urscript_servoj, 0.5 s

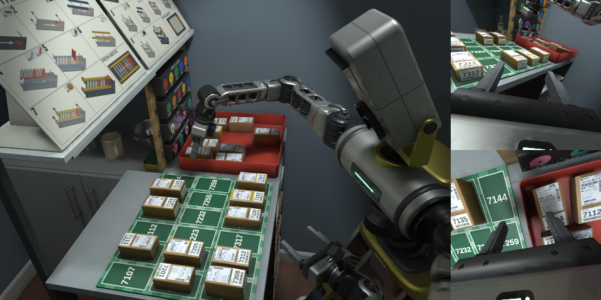R joints 93 87 -86 99 -98 84 37, 424 -502 98, 26 -11 -96, -43 -91 -1, 71. L joints 67 46 -124 142 -69 -39 -67, 244 -37 79, 33 -94 0, -94 -33 0, 76. Torso joints 367. Base. Camera 546 568 783, -17 -82 -54, -97 23 -5
servoj([1.6188, 1.5135, -1.4955, 1.7222, -1.7151, 1.4616, 0.6490]) # right
rq_move(90) # right
servoj([1.1697, 0.8096, -2.1558, 2.4801, -1.2042, -0.6823, -1.1705]) # left
rq_move(79) # left
set_torso([0.367])
set_base([0.000, 0.000, 0.0000])

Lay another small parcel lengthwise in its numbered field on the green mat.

servoj([1.5635, 1.6731, -1.4720, 1.5017, -1.6523, 1.3611, 0.2625]) # right
servoj([1.1695, 0.8103, -2.1558, 2.4799, -1.2049, -0.6823, -1.1696]) # left
set_base([0.000, 0.000, -0.0001])
